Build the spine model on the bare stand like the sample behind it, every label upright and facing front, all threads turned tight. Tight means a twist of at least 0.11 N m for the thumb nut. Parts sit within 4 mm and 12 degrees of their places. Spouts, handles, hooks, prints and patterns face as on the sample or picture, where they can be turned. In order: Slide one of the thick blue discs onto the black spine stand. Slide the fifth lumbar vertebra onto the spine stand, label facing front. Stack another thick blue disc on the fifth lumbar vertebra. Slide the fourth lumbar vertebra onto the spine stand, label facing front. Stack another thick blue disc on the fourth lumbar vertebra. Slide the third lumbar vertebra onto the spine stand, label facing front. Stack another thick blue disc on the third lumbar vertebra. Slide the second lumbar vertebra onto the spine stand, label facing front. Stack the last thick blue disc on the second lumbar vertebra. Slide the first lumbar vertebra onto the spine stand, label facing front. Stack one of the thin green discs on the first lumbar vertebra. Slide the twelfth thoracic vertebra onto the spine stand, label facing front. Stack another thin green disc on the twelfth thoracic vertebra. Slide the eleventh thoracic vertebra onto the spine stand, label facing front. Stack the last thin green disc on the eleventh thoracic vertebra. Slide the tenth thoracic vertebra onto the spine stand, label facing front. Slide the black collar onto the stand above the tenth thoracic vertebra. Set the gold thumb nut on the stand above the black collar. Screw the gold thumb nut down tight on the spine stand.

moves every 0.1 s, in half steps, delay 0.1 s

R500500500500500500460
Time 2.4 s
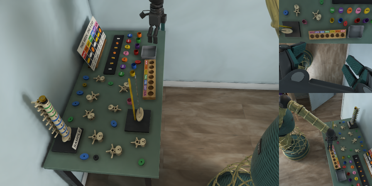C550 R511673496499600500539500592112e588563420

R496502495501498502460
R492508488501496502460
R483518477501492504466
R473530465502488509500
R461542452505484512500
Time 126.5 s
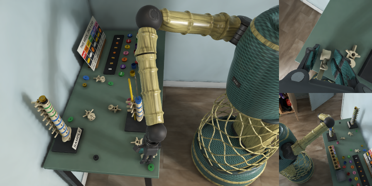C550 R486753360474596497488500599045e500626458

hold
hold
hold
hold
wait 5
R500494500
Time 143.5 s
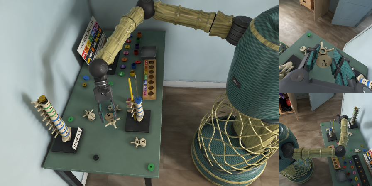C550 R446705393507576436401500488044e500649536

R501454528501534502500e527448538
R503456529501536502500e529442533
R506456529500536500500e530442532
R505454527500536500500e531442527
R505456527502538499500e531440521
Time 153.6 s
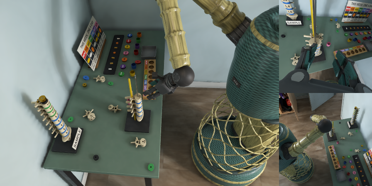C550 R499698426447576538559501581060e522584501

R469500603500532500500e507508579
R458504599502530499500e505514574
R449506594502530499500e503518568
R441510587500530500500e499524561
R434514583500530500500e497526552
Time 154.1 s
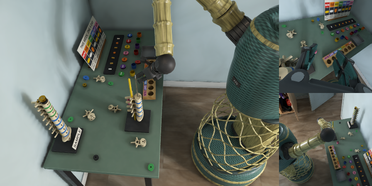C550 R485700455462576552581501558060e523588521

R428518579502528499500e494528542
R425520575503528500500e491530536
R421522570501526502500e488532529
R418524564500524500500e485534523
R416526561500524500500e480534517
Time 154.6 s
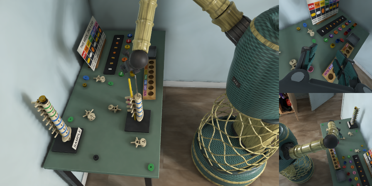C550 R464706474477577560593500536060e520597531

R414528560501522502500e478536508
R412530557501520502500e477538504
R412532554500520503500e475540498
R412534551500518503500e471542493
R411536550500516500500e470544489
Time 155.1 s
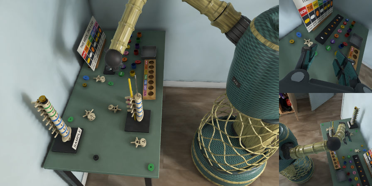C550 R442714488488576563598500518060e513607531

R410538548500516500500e467548483
R410540545500516503500e466552479
R411542544500516503500e465554475
R409542544501514502500e463560469
R409544541501512502500e462566464
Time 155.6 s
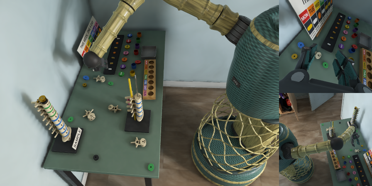C550 R417724500499577564600499502060e503622524

R412548538501512502500e463572460
R413550537500512503500e464580457
R416552537500510503500e465584453
R424552534501510502500e470590449
R436550526501508502500
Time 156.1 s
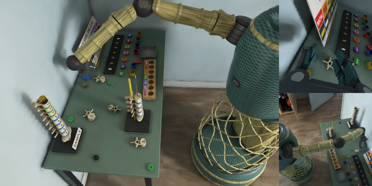C550 R395738510507577564599499490060e494645511

R453544519500506503500
R469536513500504503500
R482526507501502502500
R491516502
R497508500501500502500
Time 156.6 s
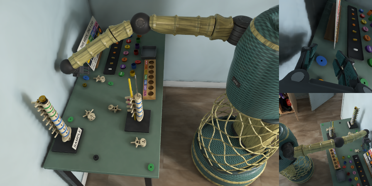C550 R387747513510577563599499485060e490660503

hold
hold
hold
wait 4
R500506500
R500514503
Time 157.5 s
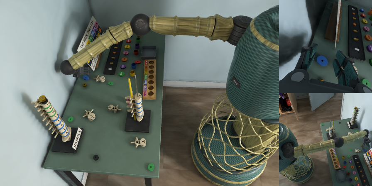C550 R387748514510577564599500485060e490661503

R500524503
R501532504
R501532504
R501526504
R501516502
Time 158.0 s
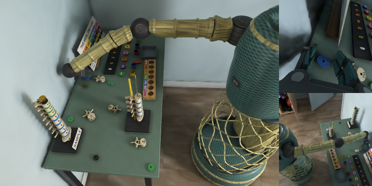C550 R387756515510577564599500485060e490666501

hold
R502500499
hold
hold
R500498500
hold
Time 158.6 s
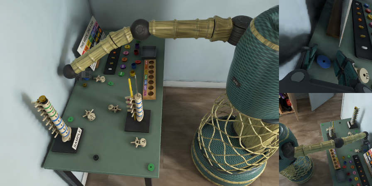C550 R387757515510577564599500485060e490667501

hold
R502498499500500500475
hold
hold
hold
hold
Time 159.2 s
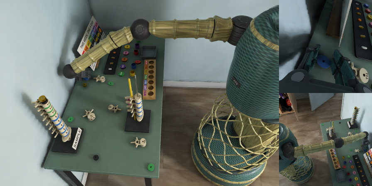C550 R387757515510577564599500485043e490667501

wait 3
R500494500
R500486500
R502470499e505480515
R502450499500498500500e507462520
R508432491500490500500e510432531
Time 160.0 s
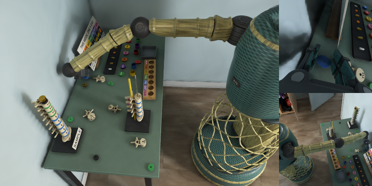C550 R387751515509577564599500486043e490662504

R522420473500478500500e519396544
R535414457500468500500e526382549
R542416448500466500500e533386545
R545422445499464498500e535400544
R547426441500464497500e535410535
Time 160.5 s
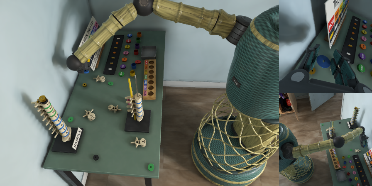C550 R396729504489576564599501516043e498632516

R549428437500466497500e537418529
R550428436499466498500e538424526
R552428435500464500500e539430527
R550430436500464500500e538438526
R552432435499466498500e538442523
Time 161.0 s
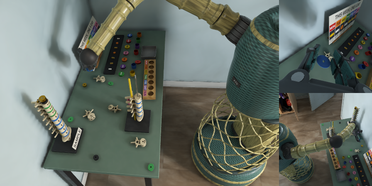C550 R410709487468576557588501548043e509611524

R552434432499466498500e537446519
R554434433500466497500e537450519
R555436435500466497500e537454519
R555436432500466500500e536458517
R557438431500466500500e536460517
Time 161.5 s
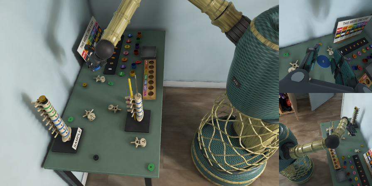C550 R425691468452576543567500574043e519597530

R558440432499466498500e534464515
R558440432499466498500e534466515
R559442434500466497500e533470514
R564442433500466497500e532472512
R565446431499466498500e530474514
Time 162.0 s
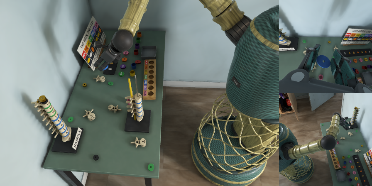C550 R442675450441577525539500592043e529588534

R566448433500466500500e527476514
R569452433500464500500e527480514
R569456433499464498500e524482513
R572458433499464498500e523484512
R575462436499464498500e520488512
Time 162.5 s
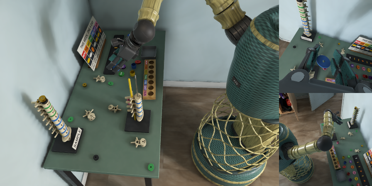C550 R461662431436576504506500600043e536582537

R570468443499468498500e516492510
R561476451499472498500e511494507
R550484460499476498500e508496506
R539488469500482500500e505498503
R527494479500488500500
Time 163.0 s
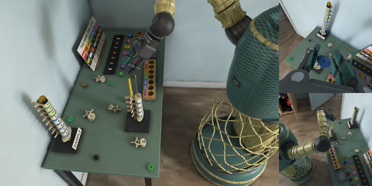C550 R477655419436576488481500598043e540580539

R514496488499492498500
R506498495
R502500499
hold
hold
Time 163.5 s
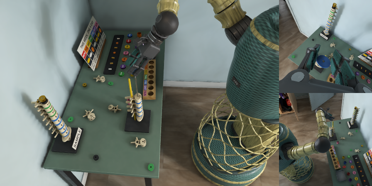C550 R479655418437577485478501598043e540580539

hold
hold
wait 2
R500506500501500502500
R500514500
R502520499501498502500
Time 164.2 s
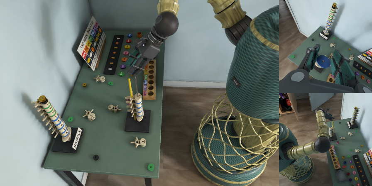C550 R479656418437576486478500598043e540580539

R502522499
R502520499501500502500
R500516500
R500510500
R500504500
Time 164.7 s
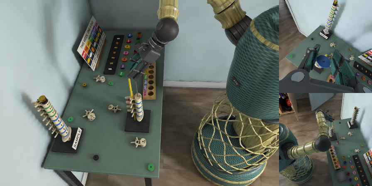C550 R479661418436576486478499597043e538580538

hold
R502500499
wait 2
R500508500
R500518500e489510499
R502534499e483514496
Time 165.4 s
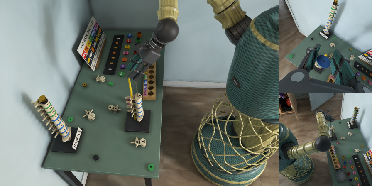C550 R479663418436576486478499597043e537581537

R502550499e479514491
R500564500e473518486
R500574500e469522485
R500582500e465528480
R500582500e463530481
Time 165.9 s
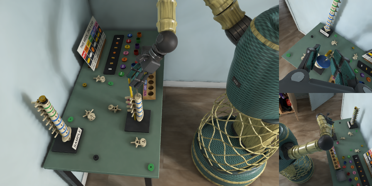C550 R479680418436576486478499597043e529587533

R502572499
R502560499
R502544499
R500530500
R501518502
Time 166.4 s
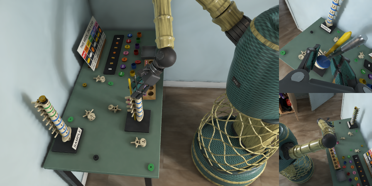C550 R479697418436576486478499597043e522592529

R501508502
R502502499
hold
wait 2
R500502500500500500514
hold
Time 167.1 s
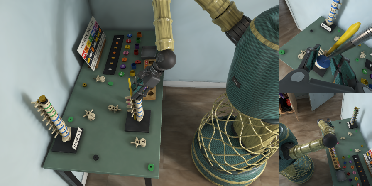C550 R479698418436576486477499597046e522593528

hold
hold
hold
hold
R504498502
R513496502
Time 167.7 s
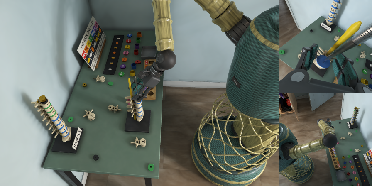C550 R480698418436576486478499597058e522593529

R528492505
R547488509e512492514
R555486519500502500500
R549488532500506497500
R526492549502510496500
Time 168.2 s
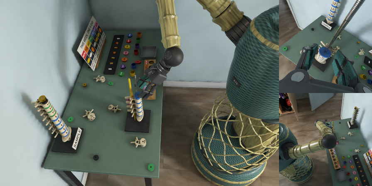C550 R490696422436576487479499598058e526590533

R494496573502516496500
R470502591500522494500e526522577
R453504596500526494500e524530577
R442510589500528494500e517528559
R433514578500530494500e508524540
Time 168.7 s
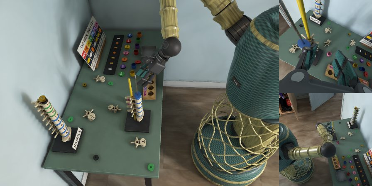C550 R484696444439579498497500600058e533596552

R422520569500532497500e494522518
R413526558502534499500e482520497
R406532544502534499500e469518476
R403536528502534499500e458518460
R401540513500534500500
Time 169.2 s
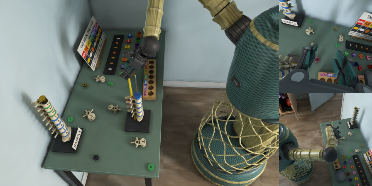C550 R461703460444581516527500596058e527602550

R402544499500532500500
R402548487501530502500e438526418
R407550474501528504500e436534413
R411552463501526504500e437538404
R416554454501524504500e440542399
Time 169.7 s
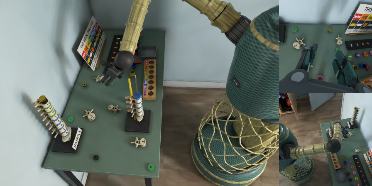C550 R435716458451581532554499584058e511610528

R424556444501522504500e444550398
R430558439503518503500e449556397
R436558434503516503500e454558394
R442560429502514506500e460562395
R453558430502512506500e468562404
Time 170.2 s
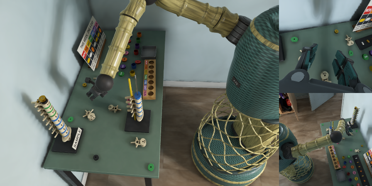C550 R415732444457579543570499572058e498625500

R464554436502508506500e477556414
R477544449501506504500e484546432
R488536461501504504500e490536451
R494526474
R497516487501500502500
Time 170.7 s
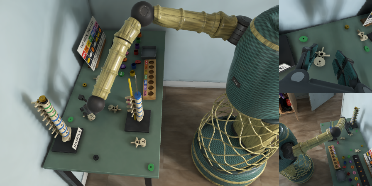C550 R407744430458577548575500566058e493637483

R500508494
R500502497
hold
hold
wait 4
R500506500
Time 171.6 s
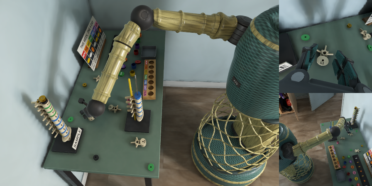C550 R407746429458577548575500566058e493638482

R498516501
R497528503
R495536504
R497536505e494528502
R498530504
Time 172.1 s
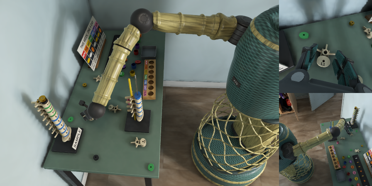C550 R406754430458577548575500566058e492643481

R498518501
R500508500
hold
hold
R500500500500500500475
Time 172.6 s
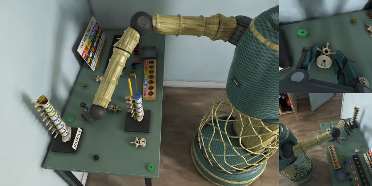C550 R406756431458577548575500566058e492645481

hold
hold
hold
hold
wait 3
R502496499
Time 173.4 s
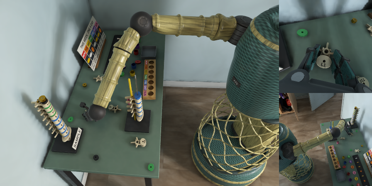C550 R406756430458577548575500566043e492645481

R502490499
R500480500
R500462500
R501442502
R505418503500496500500e512448529
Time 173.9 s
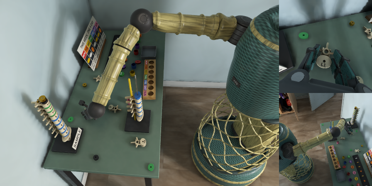C550 R406748431457577548575500566043e493639482

R508404506500490500500e517438541
R512398508499488498500e522430544
R516396510499486498500e526428549
R523396509500484500500e529428552
R529396509500482500500e533430554
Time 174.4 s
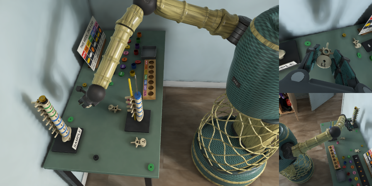C550 R410720433452577542566501575043e499620495

R535398507502482499500e536432551
R539402506502482499500e538436551
R545404504499482498500e540440553
R550406500499480498500e543444553
R557410496502480499500e543446550
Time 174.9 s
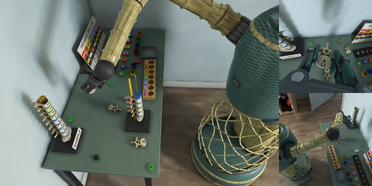C550 R423691434444577531549501587043e510602511

R563414494502480499500e545450546
R567418490500480500500e546454545
R573424487500482500500e543458542
R579430482500482500500e543460535
R583436477502482499500e542464530
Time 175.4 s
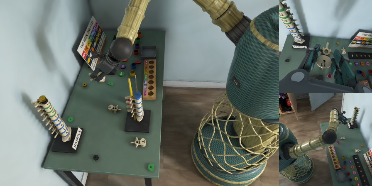C550 R441671431439577521533501594043e523589523

R586444474502482499500e539468524
R589450472500484500500e538468520
R590456470500486500500e534468513
R589464469502488499500e529472507
R579472469502488499500
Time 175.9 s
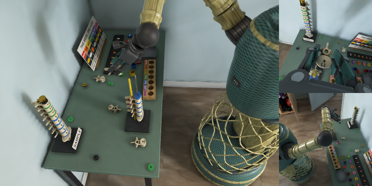C550 R466658424437576512518500598043e533580528

R566482473500492500500
R553488479499494498500
R538490483
R522494489500498500500
R512498495e497500500
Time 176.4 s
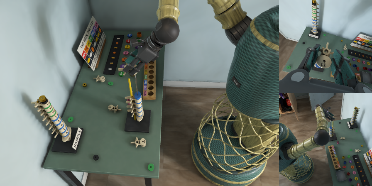C550 R479654419436576508513500599043e538576526

hold
hold
hold
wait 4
R500506497502498499500
R500512497
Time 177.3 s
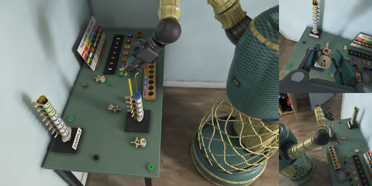C550 R479654418436576508513500599043e537576527

R502520499500498500500
R502524499
R500520500
R500514500
R502510499
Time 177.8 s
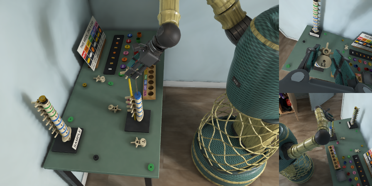C550 R479660418436576508511500599043e535577526

R502506499
hold
hold
hold
R500506500
R500516500e490510498
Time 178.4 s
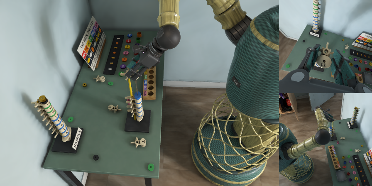C550 R479661418436577508511500599043e535577525

R500532500e485514495
R500546500e481514490
R502560499e477516485
R502570499e473520481
R500576500e470524481
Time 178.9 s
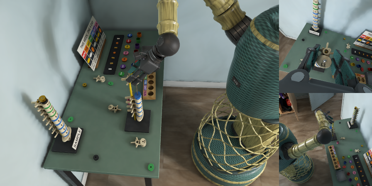C550 R479674418436576508511499599043e529582522

R500574500e470526481
R502566499e472524482
R503554500e476522484
R503540500
R502528499
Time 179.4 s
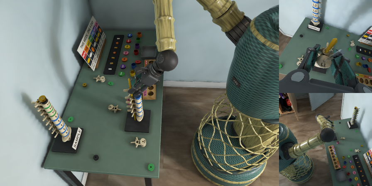C550 R479693418436576508511499599043e522588517

R502516499
R502508499
hold
hold
R500502500500500500510
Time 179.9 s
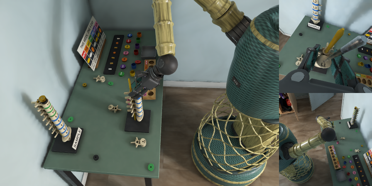C550 R479695418436576508511500599043e521589516

R500502500500500500509
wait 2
R502498499
hold
R504498499
R512496498
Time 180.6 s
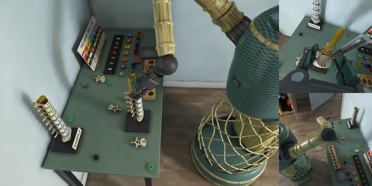C550 R479695418436576508511500599053e521589516

R526494496
R544490494e509488495
R558486498e513484497
R562482508502504499500e517480499
R553484531500510497500
